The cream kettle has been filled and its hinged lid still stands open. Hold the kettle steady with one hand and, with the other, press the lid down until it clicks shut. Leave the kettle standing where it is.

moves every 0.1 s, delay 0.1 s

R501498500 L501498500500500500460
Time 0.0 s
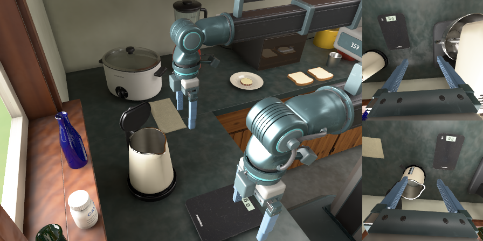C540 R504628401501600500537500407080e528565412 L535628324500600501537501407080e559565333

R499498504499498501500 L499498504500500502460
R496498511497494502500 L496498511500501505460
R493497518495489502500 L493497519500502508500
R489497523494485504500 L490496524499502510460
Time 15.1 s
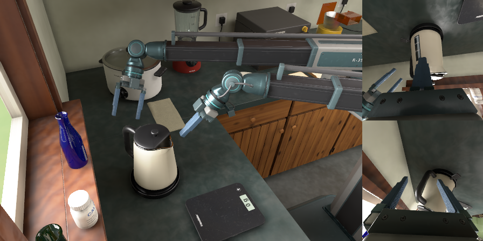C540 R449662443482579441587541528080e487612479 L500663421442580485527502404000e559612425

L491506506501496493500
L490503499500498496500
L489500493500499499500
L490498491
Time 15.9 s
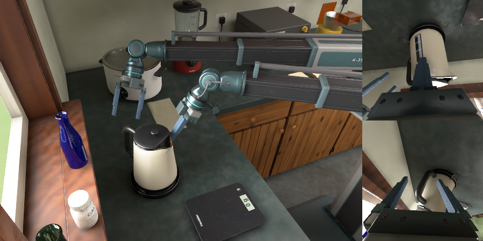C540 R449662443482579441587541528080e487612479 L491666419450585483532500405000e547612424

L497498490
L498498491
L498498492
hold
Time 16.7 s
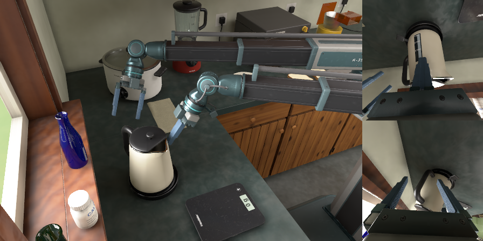C540 R449662443482579441587541528080e486612479 L491665415450585483533500405000e549612421

L529495509499500503540
L532494510499500503540
L531494509499500503540
L526494508500500502540
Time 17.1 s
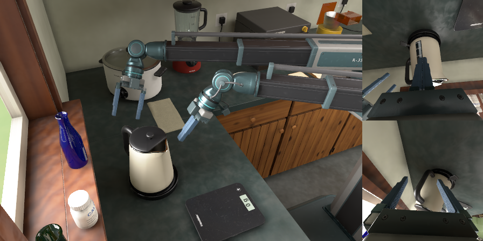C540 R449662443482579441587541528080e487612479 L503664420446582482533500405014e563612426

L520495506500500502540
L511497503500500501540
L504498501500500500531
hold
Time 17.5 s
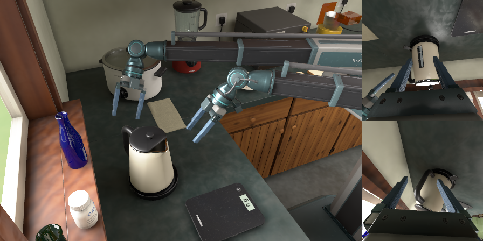C540 R449662443482579441587541528080e486612479 L510663422444581481533500405071e569612427

hold
hold
hold
hold
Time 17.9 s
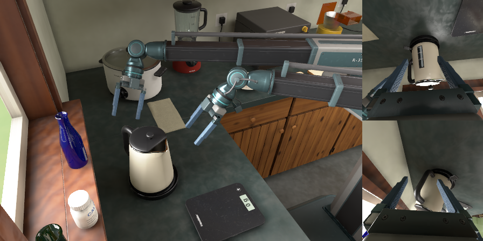C540 R449662443482579441587541528080e487612479 L510663422444581481533500405080e569612427

hold
hold
hold
hold
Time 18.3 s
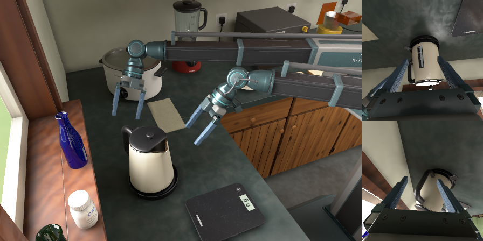C540 R449662443482579441587541528080e487612479 L510663422444581481533500405080e569612427

hold
hold
hold
hold
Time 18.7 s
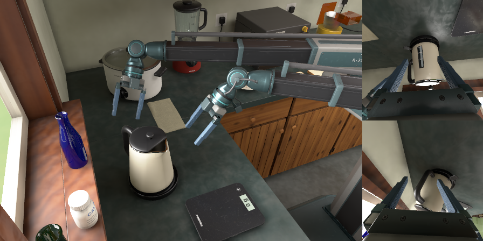C540 R449662443482579441587541528080e487612479 L510663422444581481533500405080e569612427

done
